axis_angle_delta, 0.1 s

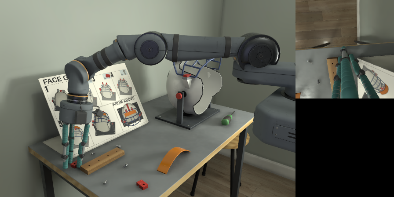R 629 390 23, -4 23 -97, 78 61 12, 34. Camera -15 760 472, 62 -72 -31, -76 -65 0

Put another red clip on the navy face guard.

position: 0.0 0.0 -0.2; rotation: 0.31 -0.72 -0.63 0.1
